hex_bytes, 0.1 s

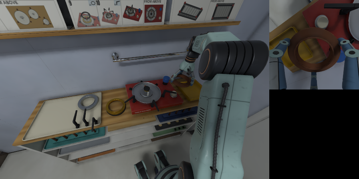R 349 435 545, -1 100 0, -69 0 72, 137, tips 0 -77 147, 67 38 147, -65 36 147. Base. Head -23 45. Camera 584, 0 71 71, 100 0 0

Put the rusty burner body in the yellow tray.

71276B882800800800247800800800800800800800800800800800800800800
